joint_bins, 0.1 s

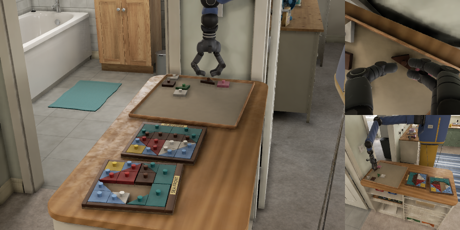R joints 99 79 -123 86 -66 2 -95, 607 -800 46, 2 0 -100, -98 -21 -2, 22, tips 0 -23 159, 15 22 160, -15 21 160. Torso joints 831. Base. Camera 439 1244 777, 15 -90 -42, -99 -16 -2

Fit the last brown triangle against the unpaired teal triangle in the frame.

126 128 128 127 130 128 128 23 128 130 128 128 126 128 128 126 128 128 128 128 128
